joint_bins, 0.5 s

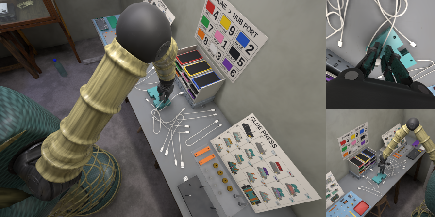R joints 141 10 4 114 -24 -24 12, 689 -249 75, 7 1 -100, -11 99 0, 15. Torso joints 653. Base. Camera 191 -501 943, 44 21 -87, 59 -80 10

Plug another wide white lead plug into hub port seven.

116 116 109 102 170 121 182 17 128 128 128 128
